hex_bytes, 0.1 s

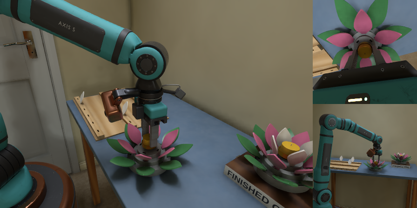R -13 320 450, 0 100 -1, 46 -1 -89, 43. Camera 406, 1 42 91, 100 -2 0

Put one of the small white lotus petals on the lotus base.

8057FD7848008008009C5
